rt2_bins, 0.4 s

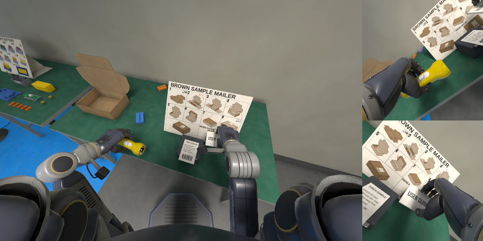R 369 -173 154, 25 -5 -97, 95 -17 26, 52, tips 13 17 124, 21 83 126, 5 85 126, -12 80 122, -27 81 109. L 350 239 155, 28 -13 -95, -86 41 -30, 31, tips 15 -25 124, 21 -71 125, 4 -71 125, -13 -71 122, -27 -69 109. Base. Head 0 53. Camera 105 -1 646, 61 0 -79, 0 -100 0

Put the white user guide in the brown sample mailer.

0 128 129 128 128 128 128 157 128 128 128 128 128 128 128 128 128 128 128 128 128 128 128 128 129 128 128 128 128 212 128 128 128 128 128 128 128 128 128 128 128 128 128 128 128 138 219 123 128 128
